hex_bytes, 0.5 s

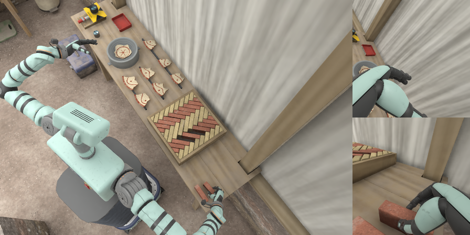R 187 1497 226, -37 81 45, 77 0 63, 11, tips 13 22 104, 13 54 105, 6 37 58. L -394 1020 801, 99 10 -10, -6 -38 -92, 81, tips 13 10 103, 18 -89 104, 3 -89 105. Base. Camera 2343, 0 92 40, 100 0 0

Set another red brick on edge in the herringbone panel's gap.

B2B8495B587C80E73FFFF8008008008008008008018017D88008027FC800800800000800800800800800800800800800800800800
